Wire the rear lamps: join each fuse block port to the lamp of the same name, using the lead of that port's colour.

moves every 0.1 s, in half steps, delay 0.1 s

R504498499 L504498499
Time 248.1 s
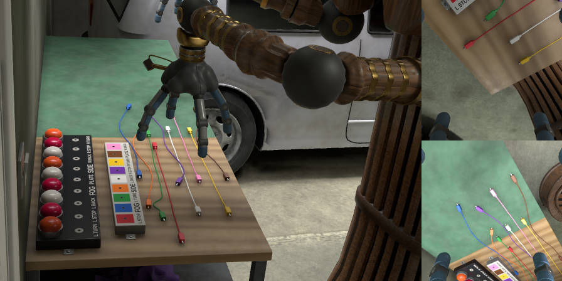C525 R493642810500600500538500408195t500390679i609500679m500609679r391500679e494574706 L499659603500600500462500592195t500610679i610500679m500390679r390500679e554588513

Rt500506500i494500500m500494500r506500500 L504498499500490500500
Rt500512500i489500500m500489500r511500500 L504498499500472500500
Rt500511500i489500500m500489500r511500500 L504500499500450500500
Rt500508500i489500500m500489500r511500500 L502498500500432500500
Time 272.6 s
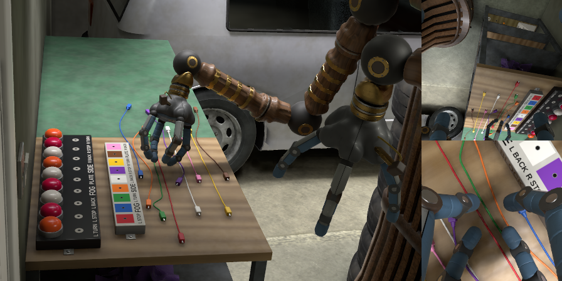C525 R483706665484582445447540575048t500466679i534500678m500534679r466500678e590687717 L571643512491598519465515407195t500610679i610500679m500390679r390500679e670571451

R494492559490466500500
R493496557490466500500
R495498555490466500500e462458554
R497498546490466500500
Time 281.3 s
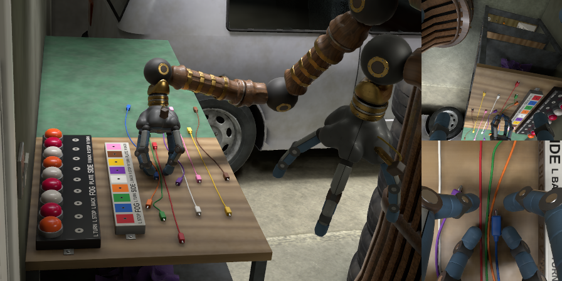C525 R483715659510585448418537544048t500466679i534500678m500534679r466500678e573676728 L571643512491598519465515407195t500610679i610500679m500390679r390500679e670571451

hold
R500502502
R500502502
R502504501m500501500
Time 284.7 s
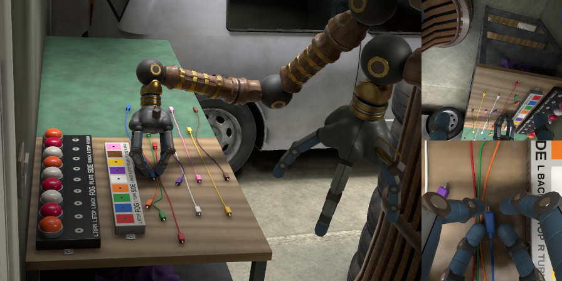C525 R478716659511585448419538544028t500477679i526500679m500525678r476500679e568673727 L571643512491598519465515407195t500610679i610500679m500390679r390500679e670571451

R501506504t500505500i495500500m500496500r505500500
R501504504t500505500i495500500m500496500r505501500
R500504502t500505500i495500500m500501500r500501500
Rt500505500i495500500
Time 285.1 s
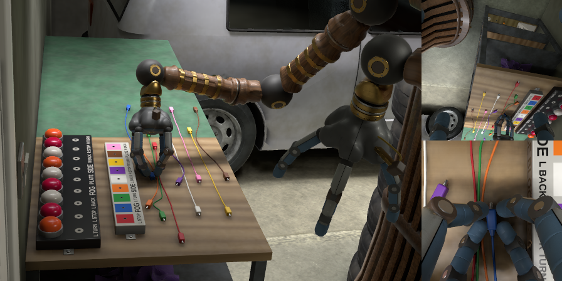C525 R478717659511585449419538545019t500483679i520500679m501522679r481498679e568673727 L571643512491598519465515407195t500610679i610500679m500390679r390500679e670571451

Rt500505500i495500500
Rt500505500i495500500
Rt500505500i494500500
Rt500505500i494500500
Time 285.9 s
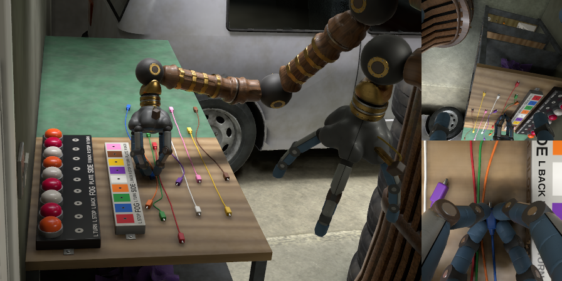C525 R477716660511586450418537544018t500483679i516500679m501521681r480498680e567673727 L571643512491598519465515407195t500610679i610500679m500390679r390500679e670571451

R458438506509494504500t500501500m498494498r504503499e436446517
R437434496511494504500t500501500m498494497r505504498e413434504
R422438484511494502500r505504497e401428489
R414440469511494504500m497493496e397424475
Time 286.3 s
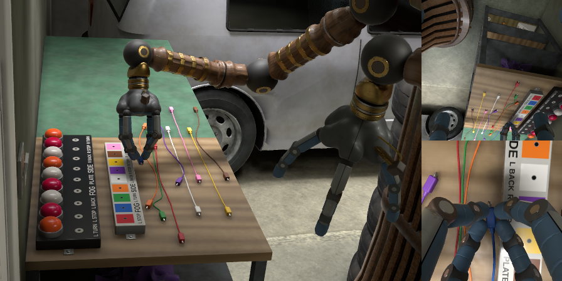C525 R464701660512590458415531543017t500482679i517500679m502519681r481498680e549659730 L571643512491598519465515407195t500610679i610500679m500390679r390500679e670571451

R417442456509494504500r505505497e402424462
R425446444510494506500m496493496r505505497e410428450
R433452434510494506500m496493496r505506497e420432439
R446460420510494506500m496493495r505506497e428440431
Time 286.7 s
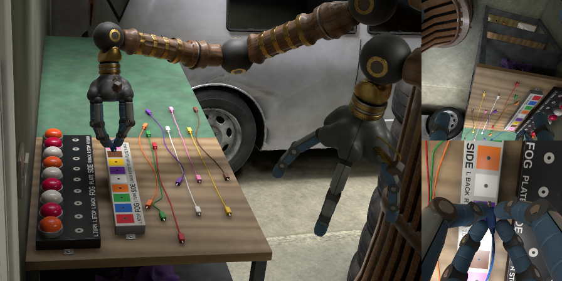C525 R448691650512593465413527541017t500482679i517500679m502519680r481498680e534646723 L570643512491598519465515407195t500610679i610500679m500390679r390500679e670571451

R459472415510494506500m495493495r505506497e440450428
R477488421510494506500
R489500437510494506500r506507497
R499510461507496504500
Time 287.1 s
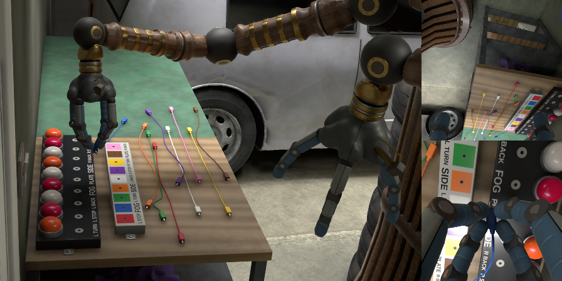C525 R439687631511596474410521538017t500482679i517500679m501519679r481498679e519634706 L571643511491598519465515407195t500610679i610500679m500390679r390500679e670571451

R502510483505498503500m494492496r506507496
R503508497r506507496
R502502501m494491496
Rr507508497
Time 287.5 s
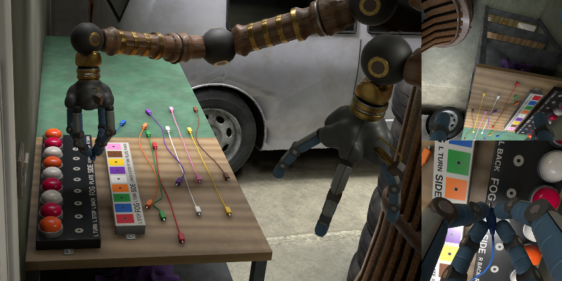C525 R439689629510597476409519537017t500482679i517500679m501519679r481499679e519634703 L571643512491598519465515407195t500610679i610500679m500390679r390500679e670571451

Rm494491496
Rr508508497
Rm494490495
R503498503m494489495r509508496
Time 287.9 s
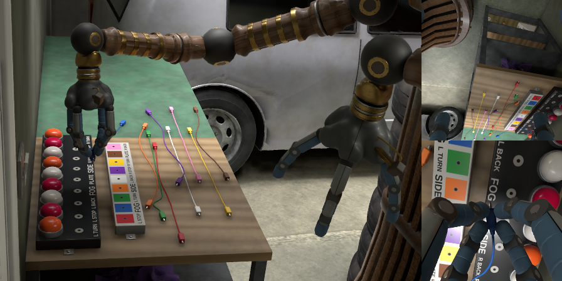C525 R439689628510597476409519537018t500482679i517500679m501520679r481500680e519634704 L571643511491598519465515407195t500610679i610500679m500390679r390500679e670571451

R503498505
Rr509508495
Rm493488494r510508495
R500498502
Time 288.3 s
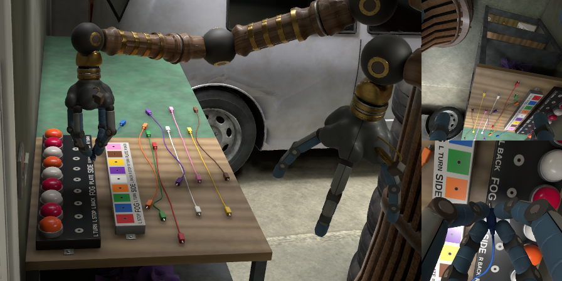C525 R440689629510597476409519537018t500482679i517500679m501520680r481499680e519635704 L571643512491598519465515407195t500610679i610500679m500390679r390500679e670571451

hold
R502498500505500503500
R501498496512500507500m493487493r510508494
R500502490521500509500r511509494
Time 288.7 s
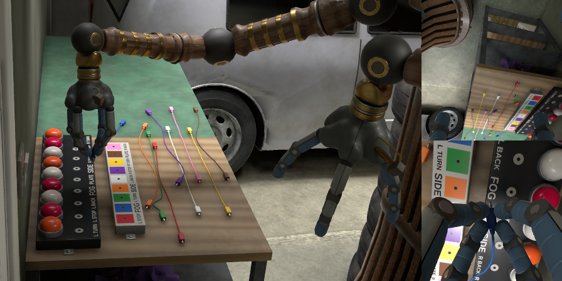C525 R439689628507598480409515538017t500482679i517500679m501519680r481499680e518634703 L571643512491598519465515407195t500610679i610500679m500390679r390500679e670571451

R498506482528500512500
R494508477532500513500m493487493r511509494e476470452
R493512473532500513500m492486493e476468444
R492514473532500513500
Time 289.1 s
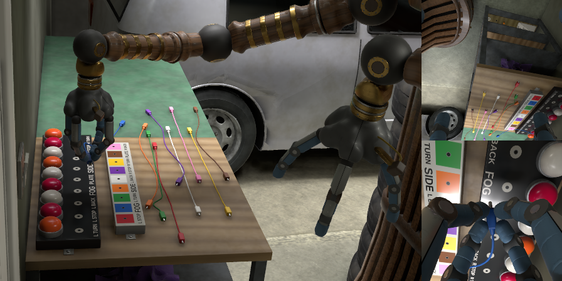C525 R437691624499600502408498540017t500482679i517500679m501519680r481499679e514628694 L571643511491598519465515407195t500610679i610500679m500390679r390500679e670571451

R494518475530500513500
R494520477530500513500m492486492r512509493
R495522479532498513500
R497522480532498513500m492485492
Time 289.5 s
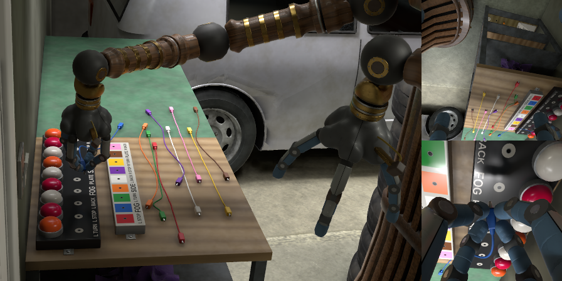C525 R435696619490596526409481537017t500482679i517500679m501519679r481499679e511625680 L571643512491598519465515407195t500610679i610500679m500390679r390500679e670571451

R498526482530500513500r512510493
R499530486530500513500
R500530490532500513500m491485492
R502526493532500515500
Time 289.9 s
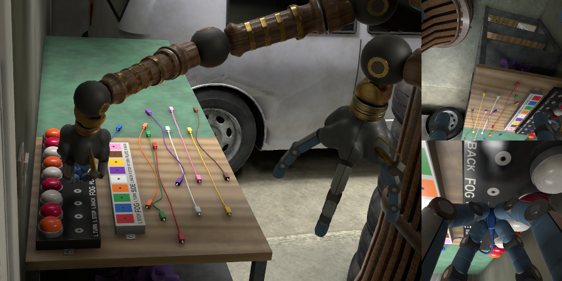C525 R434702616482586547411465530017t500482679i517500679m501519679r481499679e512625664 L571643511491598519465515407195t500610679i610500679m500390679r390500679e670570451

R503522495530498515500r513511493e512500421
R504516499525498510500m491485491
R502508501516500508500
R502504501510500506500
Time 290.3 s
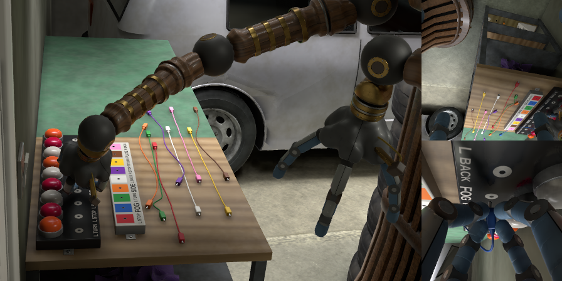C525 R434705616475574563415452522016t500482679i517500679m501518679r481499679e514625651 L571643511491598519465515407195t500610679i610500679m500390679r390500679e670571451

Rr513512493
Rm490485491
Rm490484491r514512493
hold
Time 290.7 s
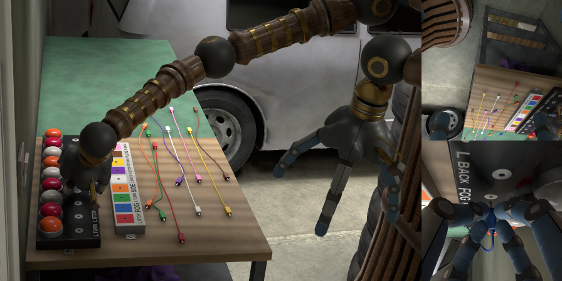C525 R434706616474572564415451521017t500482679i517500679m501518679r481499679e515626650 L571643512491598519465515407195t500610679i610500679m500390679r390500679e670571451

R501500506
R500504508
R498506509500502498500r514513492
R498506509
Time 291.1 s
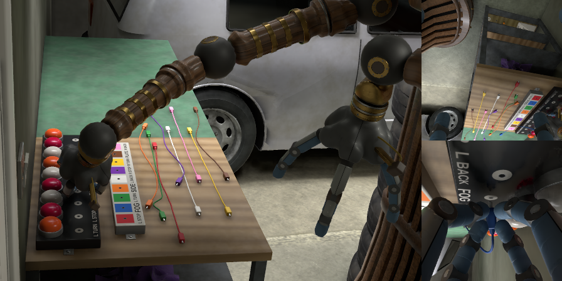C525 R433707617475573564415452522017t500482679i517500679m501519679r481499680e515626649 L571643512491598519465515407195t500610679i610500679m500390679r390500679e670571451

R499504506
R501504506m489483491r515513491
R501504506
R501506506m489483490
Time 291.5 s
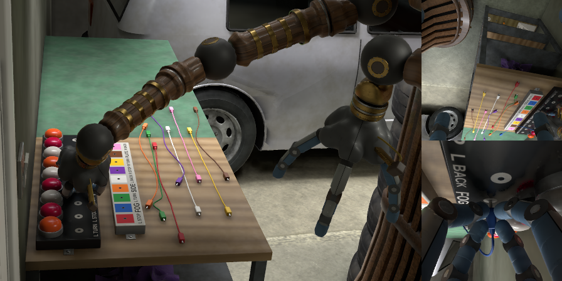C525 R432708618475573564415452522017t500482679i517500679m501519679r482499679e515626649 L571643511491598519465515407195t500610679i610500679m500390679r390500679e670571451

R504504501496500499500
R506502499491500498500
R507500496485500495500m489482490r515513491
R507500496477500491500r516513490
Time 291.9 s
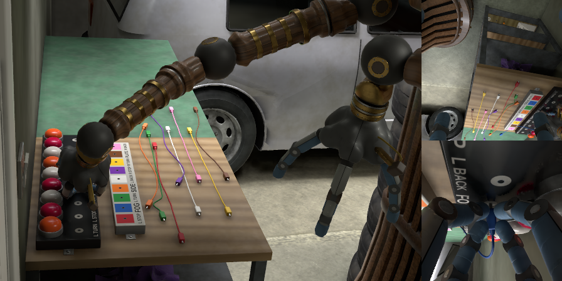C525 R433709617476575561415454524017t500482679i517500679m500519679r481500680e515627650 L571643511491598519465515407195t500610679i610500679m500390679r390500679e670571451

R507498496471500489500m489482489
R507496502466500486500
R504494507463500484500r519511489
R500492508463500484500m487484490r520510489e496500561
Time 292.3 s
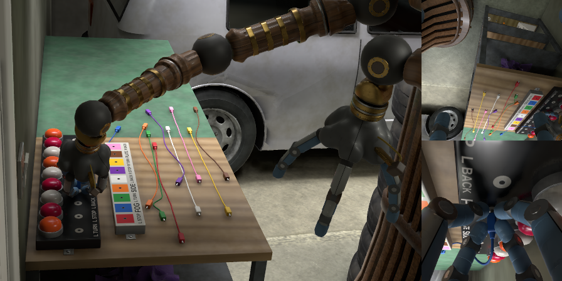C525 R434708615484590540411470533014t500482679i517500679m503516678r479503680e513628666 L571643512491598519465515407195t500610679i610500679m500390679r390500679e670571451

R500492508461500485500r520508488
R500494508461500485500m484487492r522507488
R500496508466500486500m484492495r524505486
R499496506471500489500m483497498r525500486
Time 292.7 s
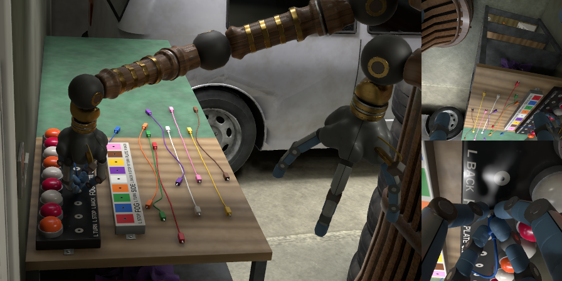C525 R434708616495599514408489539004t500482679i518500679m503506672r476509681e513630678 L571643512491598519465515407195t500610679i610500679m500390679r390500679e670571451

R499496504478500493500m483500500r526498486
R500498502489500496500m482502501r527497485
Rm482505502r528496484
R502500500m481507503r529495483
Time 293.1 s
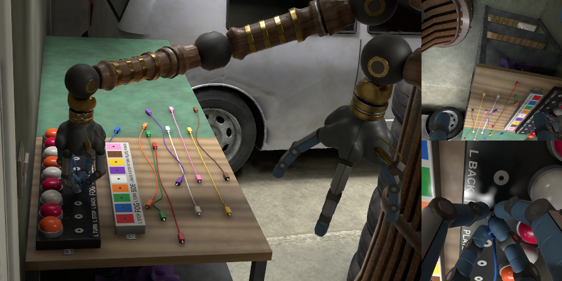C525 R434707616498600505408497540005t500482679i518500679m502507673r476509681e514631682 L571643512491598519465515407195t500610679i610500679m500390679r390500679e670571451

Rm480509504r530495483
Rm480510504r531494482
Rm479512505r532493481
Rm478513505r533496480
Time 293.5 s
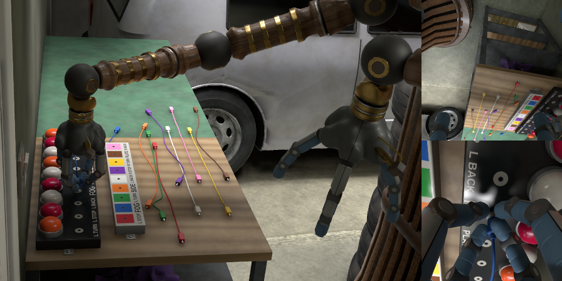C525 R434707616498600505408497539014t500482679i518500679m493516678r491501674e514631682 L571643511491598519465515407195t500610679i610500679m500390679r390500679e670571451

Rm494504501r507499496
Rm513500500r483499511
Rm516498500r478499514
hold
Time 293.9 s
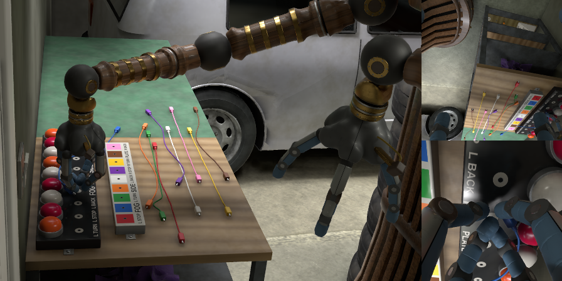C525 R434707616498600505408497539017t500482679i518500679m495519679r491500675e514631682 L571643511491598519465515407195t500610679i610500679m500390679r390500679e670571451

Rm505499500r492500504
hold
hold
R502496501t500497500i503500500m501502500r496500501
R503494503t500492500i508500500m501508500r491500501
